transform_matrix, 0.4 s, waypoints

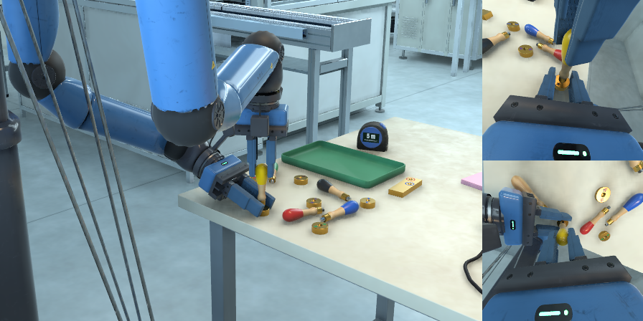R 397 0 892, 0 0 -100, 73 -68 0, 23. L 397 -2 819, 31 -86 -40, -94 -34 0, 29. Camera -339 -978 1352, 54 77 -34, 82 -58 -1
right matrix: 0.680 0.733 0.003 0.397 0.733 -0.680 -0.002 0.000 0.000 0.003 -1.000 0.892; gripper: 0.023
left matrix: 0.143 -0.939 0.313 0.397 -0.379 -0.344 -0.859 -0.002 0.914 0.004 -0.405 0.819; gripper: 0.029

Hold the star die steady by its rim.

right matrix: 0.679 0.734 0.003 0.397 0.734 -0.679 -0.002 0.000 0.001 0.003 -1.000 0.891; gripper: 0.038
left matrix: 0.143 -0.939 0.312 0.397 -0.379 -0.344 -0.859 -0.001 0.914 0.004 -0.405 0.819; gripper: 0.001
